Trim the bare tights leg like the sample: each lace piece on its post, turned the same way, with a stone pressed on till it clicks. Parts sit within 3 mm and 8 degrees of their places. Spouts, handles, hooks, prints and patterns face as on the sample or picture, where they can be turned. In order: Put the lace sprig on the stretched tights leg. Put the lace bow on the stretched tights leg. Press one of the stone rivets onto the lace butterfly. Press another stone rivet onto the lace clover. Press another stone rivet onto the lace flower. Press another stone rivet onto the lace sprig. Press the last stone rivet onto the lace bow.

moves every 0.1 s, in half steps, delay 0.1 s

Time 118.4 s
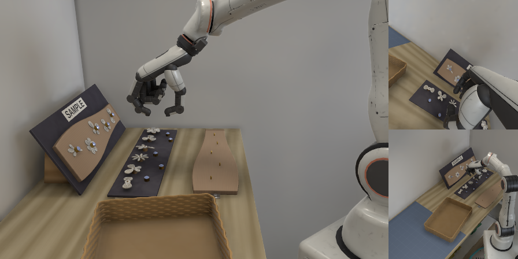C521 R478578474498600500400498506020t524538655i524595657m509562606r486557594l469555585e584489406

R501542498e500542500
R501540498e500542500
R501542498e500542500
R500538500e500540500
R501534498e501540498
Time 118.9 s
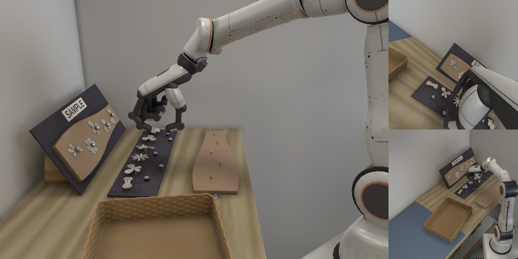C521 R478590474498600500400498506020t524538655i524595657m509562606r486557594l469555585e584501406

R501528498e502540497
R500520497e502532497
R498510499e501516498
hold
R501500498
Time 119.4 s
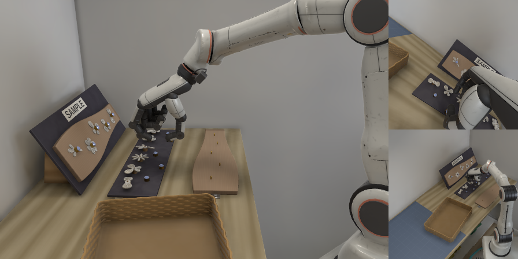C521 R478595474498600500400498506020t524538655i524595657m509562606r486557594l469555585e584510406

hold
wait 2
R494504501
R486510502
R472522503
R459534504500502500500
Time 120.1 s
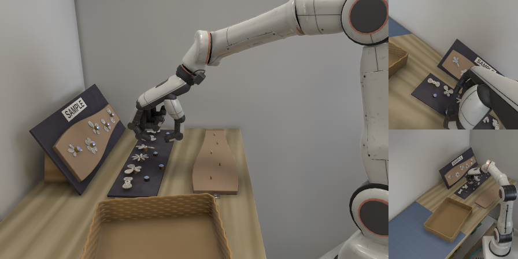C521 R476596474498600500400498506020t524538655i524595657m509562606r486557594l469555585e583510407

R445546505
R439552506
R447552506503500502500
R459546504503502502500
R476534501
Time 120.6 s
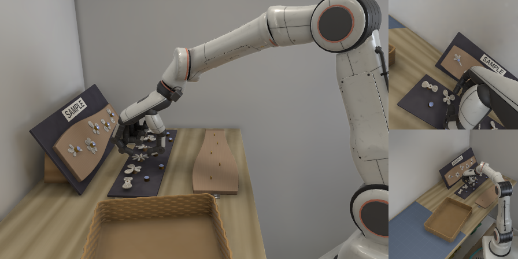C521 R463608476499600500400499507020t524538655i524595657m509562606r486557594l469555585e572514415

R490522500
hold
hold
hold
hold
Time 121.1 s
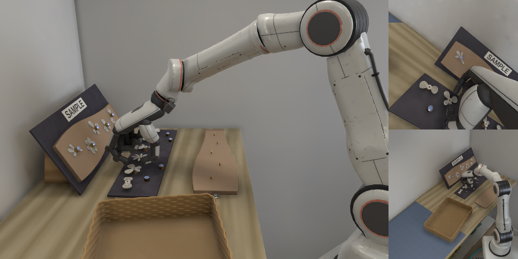C521 R459614477498600500400498507020t524538655i524595657m509562606r486557594l469555585e569515417

R501502498
R501504498
R500508497
R500512497
R501516498
